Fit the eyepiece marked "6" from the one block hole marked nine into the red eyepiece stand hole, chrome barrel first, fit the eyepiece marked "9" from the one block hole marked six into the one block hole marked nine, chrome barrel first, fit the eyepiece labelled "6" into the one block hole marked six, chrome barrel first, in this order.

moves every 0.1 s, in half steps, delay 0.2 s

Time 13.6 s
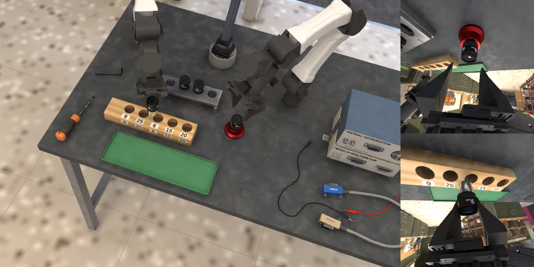C557 R482771448505584446600497506037 L553776444460587471556499417060

R426508517516520501500
R446512511510514501500
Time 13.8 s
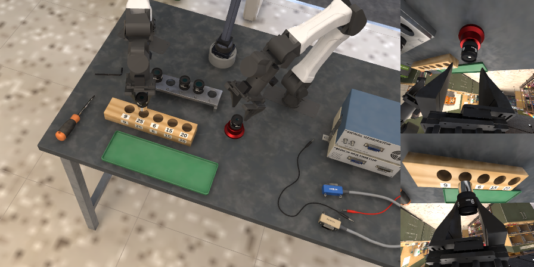C557 R474771451500588453600498496037 L553776444460587471556499417060

R467512504
R484508499500504500500
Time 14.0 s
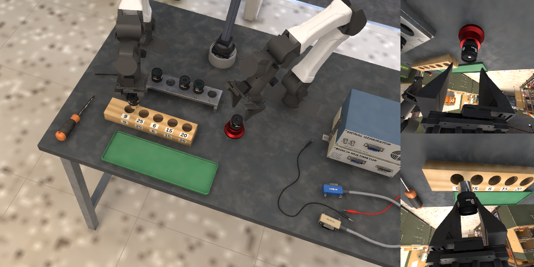C557 R467772452497591458600498490037 L553776444460587471556499417060

R492506497500502500500
R496504499
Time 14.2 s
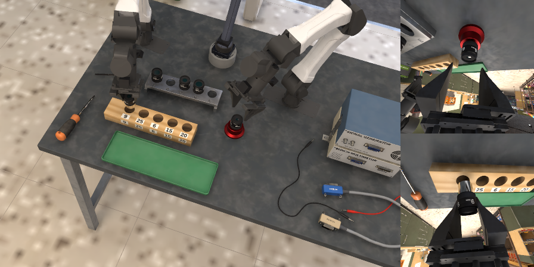C557 R465773453496591459599499489037 L553776444460587471556499417060

hold
hold
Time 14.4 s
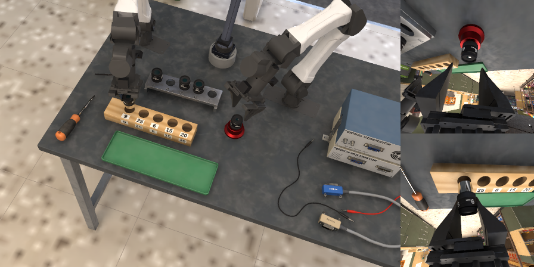C557 R464774453496591459599499488037 L553776444460587471556499417060

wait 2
R497510500503504500500
R494516503507506501500
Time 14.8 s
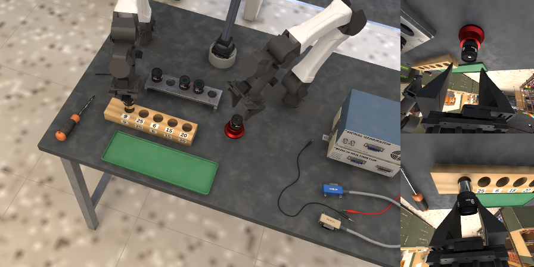C557 R464774453496591460599499488037 L553776444460587471556499417060

R493518501
R494512497
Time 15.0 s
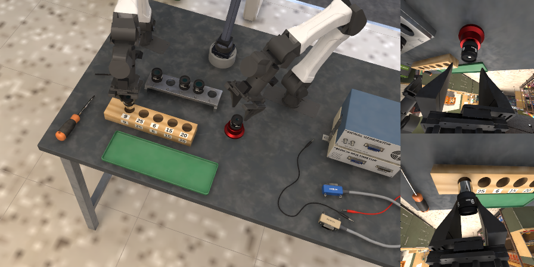C557 R464775453496592461599499487037 L553776444460587471556499417060

R497510494497502500500
R497514494
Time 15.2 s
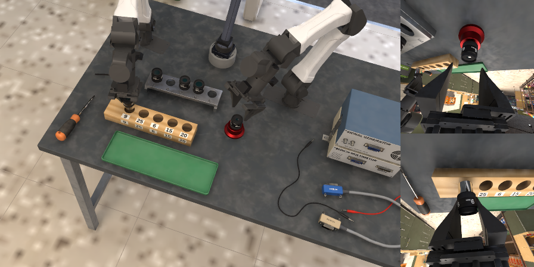C557 R464777454495593463599500486037 L553776444460587471556499417060

R497518497
R499514496
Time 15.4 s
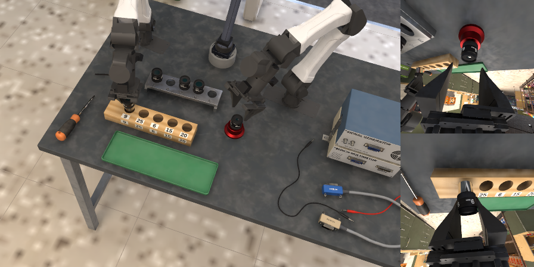C557 R464778453495593463599500485037 L553776444460587471556499417060

R497514500493502501500
R496514504484502501500
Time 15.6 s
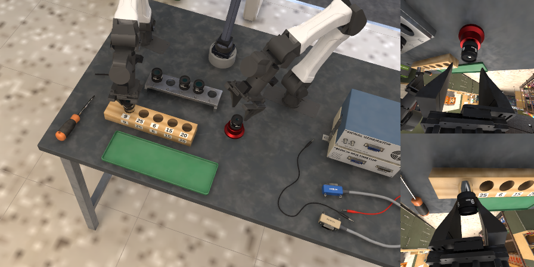C557 R464779452495592461599499486037 L553776444460587471556499417060

R497514506479500501500
R496520507476500501500
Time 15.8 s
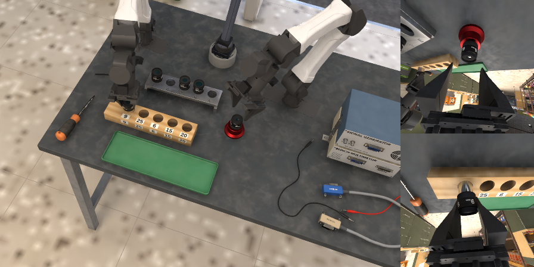C557 R464779452495591460599499485037 L553776444460587471556499417060

R500530508479500501500
R500538511484502501500
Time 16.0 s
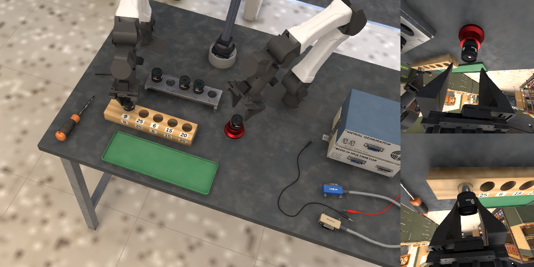C557 R464780453494587451599498485037 L553776444460587471556499417060

R499530513
R497518514500500500500
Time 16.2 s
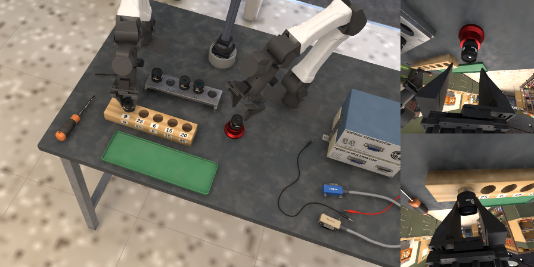C557 R464783453494583445599498486037 L553776444460587471556499417060

R497516514506500500500
hold
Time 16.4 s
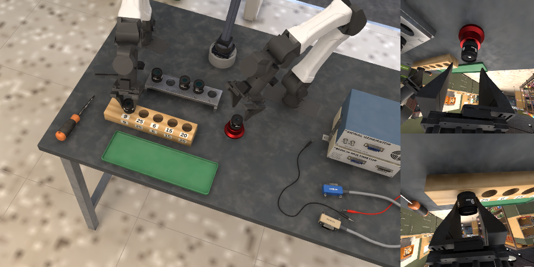C557 R464784454494582442599497485037 L553776444460587471556499417060

hold
R497514514506500500523
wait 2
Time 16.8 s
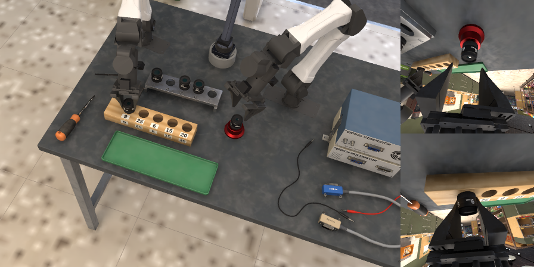C557 R464784454494582443599497486037 L553776444460587471556499417060

hold
R499500507 L497506497
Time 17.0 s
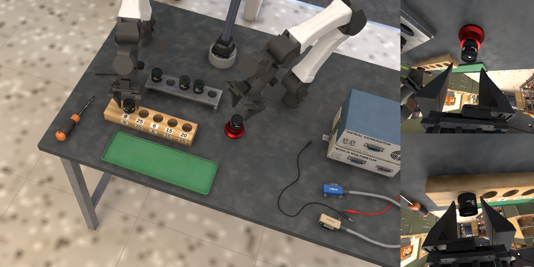C557 R464785454494582443599497486060 L553776444460587471556499417060

R499484504503500500500 L494524494
R499462501 L493546493
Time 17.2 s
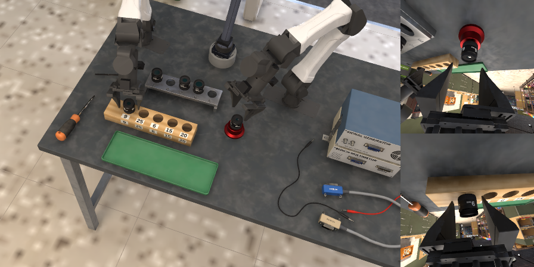C557 R464785454494582443599498486060 L553776444460587471556499417060

R497438500499504501500 L496564496
R486426508497508500500 L499562499
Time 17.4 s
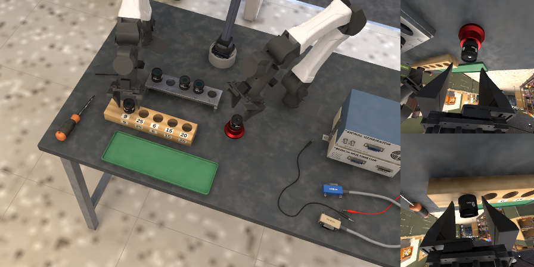C557 R464785455494583445599498486060 L552777443459586471556499417060

R466424528497518500500 L500546500500502500500
R452444548499522499500 L500528497
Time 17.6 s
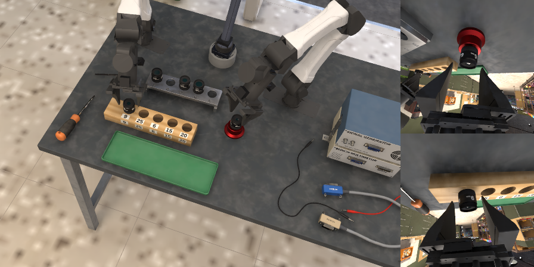C557 R464780455494583445599498485060 L551783442459587471556499417060

R440470562500524500500
R439490561500522500500 L500508500500500500460
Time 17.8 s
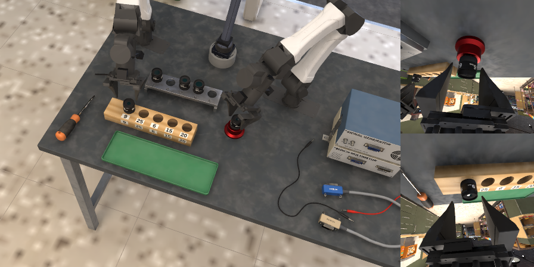C557 R461773457491583445598498481060 L551788443459587471556499417060

R450500552501516499500 L501504501500500500460
R466502537501510499500 L503504500501500499460
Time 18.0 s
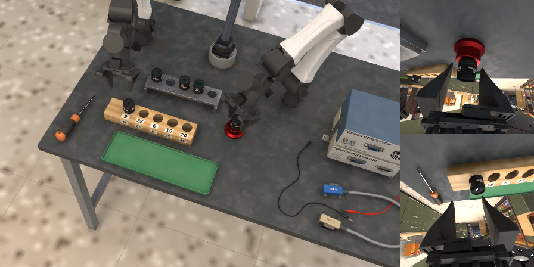C557 R456769462487583445596497473060 L551789442459586471556499417060

R479502524 L503502503501500499490
R487502516 L501502501501500499490
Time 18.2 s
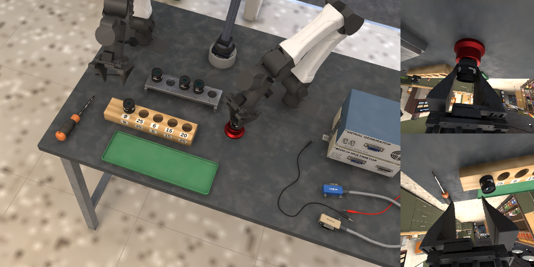C557 R451769467484583446595497468060 L551789442459586471556499417037

R491502511501502501500 L503502500501500499490
hold
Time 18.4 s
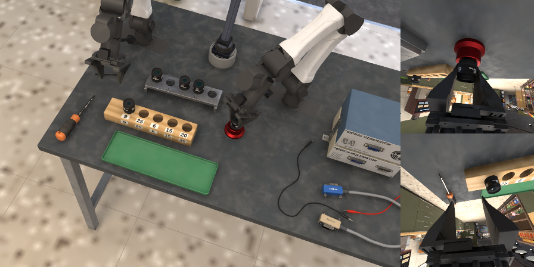C557 R448769470483583447594497466060 L551789442459586471555499417037

hold
hold
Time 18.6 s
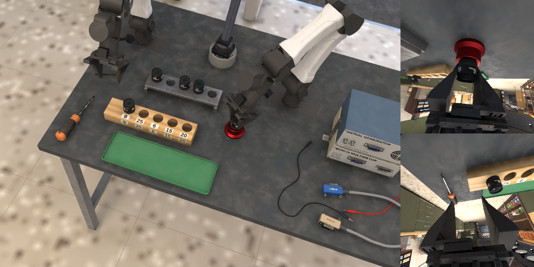C557 R448769470482583447594498465060 L551789442459586471555499417037

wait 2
L497484497499500501500
L493464493496500504500
L490448490
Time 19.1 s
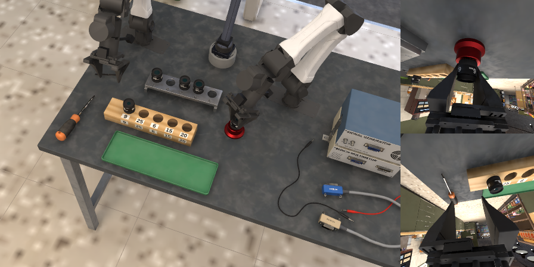C557 R447769470482583447594498465060 L551789442459586471555499417037

L486440491
L469436491499502501500
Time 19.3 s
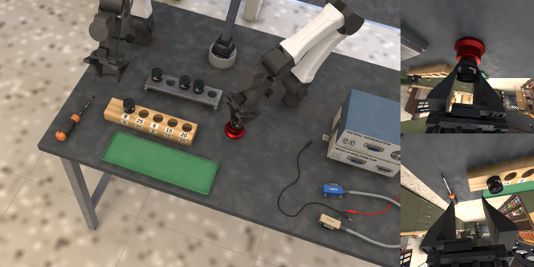C557 R447769470482583447594498465060 L551787442459586471555498417037

L442436493497504500500
L414452493499508499500
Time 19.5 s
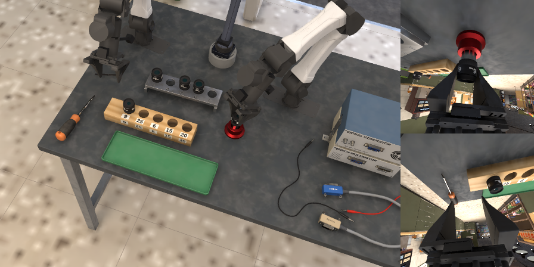C557 R447769470482583447594498465060 L551783442459586471555498417037

L395472497501512496500
L385486501503514494500
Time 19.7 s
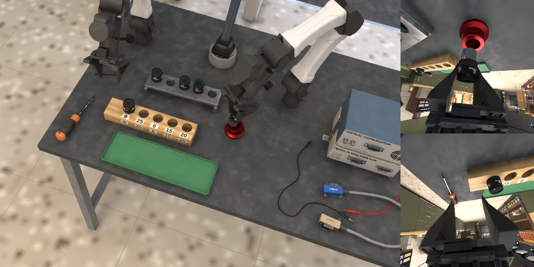C557 R447769470482583447594498465060 L549778442459587472555498416037

L381490505501516493500
L383492509504518493500
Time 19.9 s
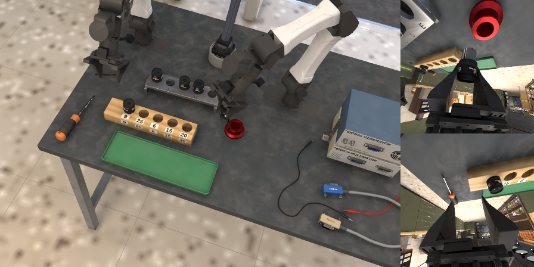C557 R447769470482583447594498465060 L538774441460588474551498414037

L383494509504520493500
L384494508504520493500
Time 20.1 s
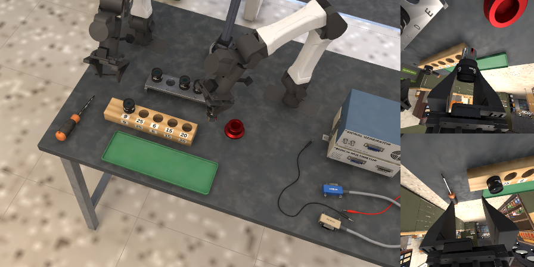C557 R447769470482583447594498465060 L528774442461589477547497412037

L385496507504520493500
L387496505504518493500
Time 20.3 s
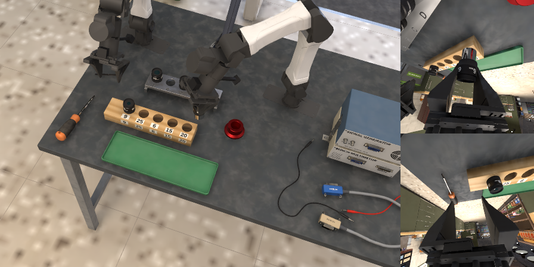C557 R447769470482583447594498465060 L520773443463591480542497409037

L390500502503516494500
L408504504503512497500
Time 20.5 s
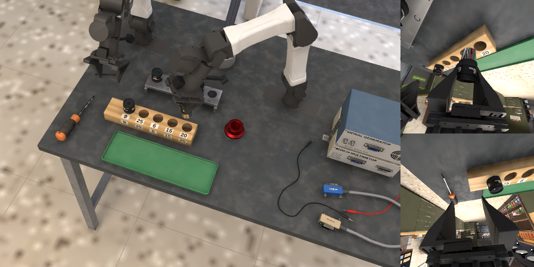C557 R447769470482583447594498465060 L510773443464592484536497407037

L429508505501508499500
L455508505
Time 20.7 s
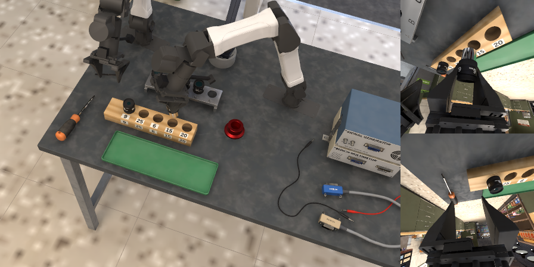C557 R447769470482583447594498465060 L497773444467593487530498405037

L469508503
L480508503500502503500
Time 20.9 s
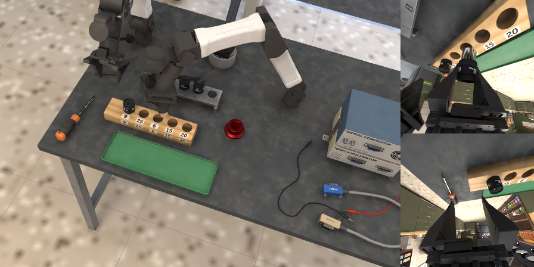C557 R447769470482583447594498465060 L491773444467594489528498404037

L486508500
L487502499500502503500
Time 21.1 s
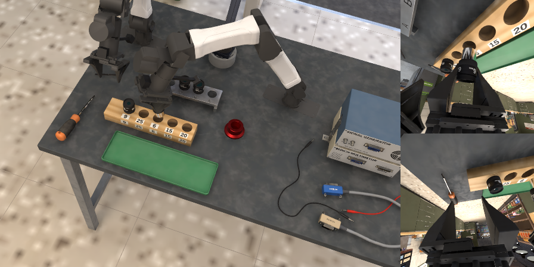C557 R447769470482583447594498465060 L488774444468594489527498404037

hold
hold
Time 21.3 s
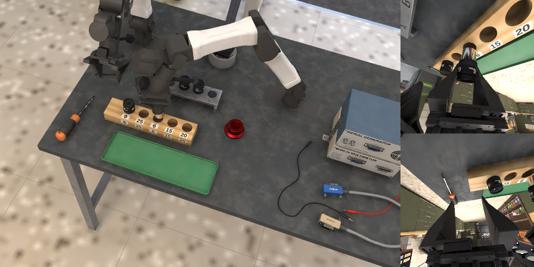C557 R447769470482583447594498465060 L487776444468594490527498404037

hold
hold
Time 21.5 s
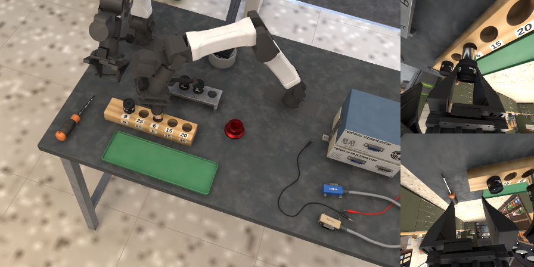C557 R447769470482583447594498465060 L487777444469594490527498404037

L497500500500498500500
L503506500500496497500
L501504499500496500500
L496500499499498504500
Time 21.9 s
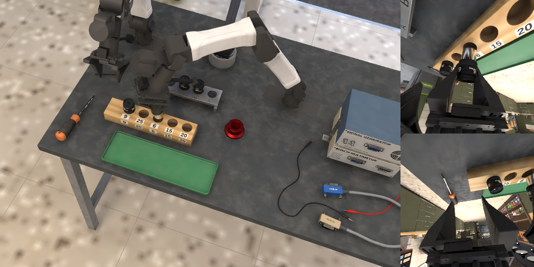C557 R447769470482583447594498465060 L487777444469594490527498404037

L493506501
L496508496
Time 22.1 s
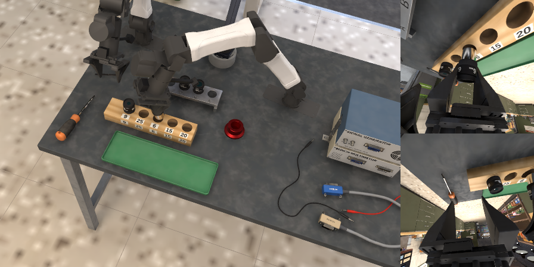C557 R447769470482583447594498465060 L487777444470595489528498404037

L496510496
L492512500
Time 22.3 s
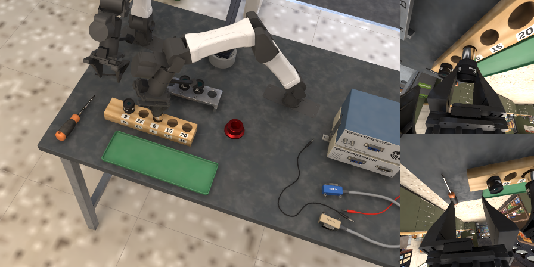C557 R447769470482583447594498465060 L487778444470595489528498404037

L493510499497500508500
L497506497496500516500
